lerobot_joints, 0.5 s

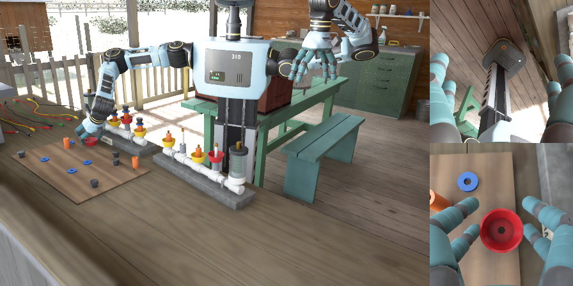R joints 66 77 -89 102 -126 102 53, 356 -527 923, -27 -60 -75, -91 40 1, 47, tips 18 -32 131, 19 31 131, -19 33 131, -19 -33 131. L joints 160 72 -124 111 -60 115 -11, 349 339 1254, 0 0 -100, 64 -77 0, 112, tips 19 66 131, 19 -66 131, -19 -66 131, -19 66 131. Torso joints 753. Base. Camera 1413 355 1465, -88 -27 -40, -31 95 3
{"right_j1.pos": 65.6, "right_j2.pos": 77.3, "right_j3.pos": -89.3, "right_j4.pos": 102.2, "right_j5.pos": -125.5, "right_j6.pos": 101.5, "right_j7.pos": 52.9, "right_grip.pos": 42, "right_thumb_x.pos": 18.4, "right_thumb_y.pos": -32.0, "right_thumb_z.pos": 130.8, "right_index_x.pos": 18.6, "right_index_y.pos": 30.8, "right_index_z.pos": 130.9, "right_middle_x.pos": -18.6, "right_middle_y.pos": 33.2, "right_middle_z.pos": 131.0, "right_ring_x.pos": -18.6, "right_ring_y.pos": -33.1, "right_ring_z.pos": 131.1, "left_j1.pos": 159.9, "left_j2.pos": 72.5, "left_j3.pos": -123.7, "left_j4.pos": 110.7, "left_j5.pos": -59.6, "left_j6.pos": 114.6, "left_j7.pos": -11.1, "left_grip.pos": 100, "left_thumb_x.pos": 18.6, "left_thumb_y.pos": 66.1, "left_thumb_z.pos": 131.0, "left_index_x.pos": 18.6, "left_index_y.pos": -66.1, "left_index_z.pos": 131.1, "left_middle_x.pos": -18.6, "left_middle_y.pos": -66.1, "left_middle_z.pos": 131.1, "left_ring_x.pos": -18.6, "left_ring_y.pos": 66.1, "left_ring_z.pos": 131.0, "t1.pos": 753.3, "forward.pos": 0.0, "left.pos": 0.0, "turn_left.pos": 0.0}

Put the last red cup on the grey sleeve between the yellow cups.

{"right_j1.pos": 67.4, "right_j2.pos": 78.9, "right_j3.pos": -87.8, "right_j4.pos": 104.3, "right_j5.pos": -124.7, "right_j6.pos": 104.3, "right_j7.pos": 51.4, "right_grip.pos": 44, "right_thumb_x.pos": 18.4, "right_thumb_y.pos": -32.9, "right_thumb_z.pos": 130.8, "right_index_x.pos": 18.6, "right_index_y.pos": 32.8, "right_index_z.pos": 130.9, "right_middle_x.pos": -18.6, "right_middle_y.pos": 32.2, "right_middle_z.pos": 131.0, "right_ring_x.pos": -18.6, "right_ring_y.pos": -32.1, "right_ring_z.pos": 131.1, "left_j1.pos": 159.9, "left_j2.pos": 72.5, "left_j3.pos": -123.7, "left_j4.pos": 110.7, "left_j5.pos": -59.6, "left_j6.pos": 114.6, "left_j7.pos": -11.1, "left_grip.pos": 100, "left_thumb_x.pos": 18.6, "left_thumb_y.pos": 66.1, "left_thumb_z.pos": 131.0, "left_index_x.pos": 18.6, "left_index_y.pos": -66.1, "left_index_z.pos": 131.1, "left_middle_x.pos": -18.6, "left_middle_y.pos": -66.1, "left_middle_z.pos": 131.1, "left_ring_x.pos": -18.6, "left_ring_y.pos": 66.1, "left_ring_z.pos": 131.0, "t1.pos": 753.3, "forward.pos": 0.0, "left.pos": 0.0, "turn_left.pos": 0.0}
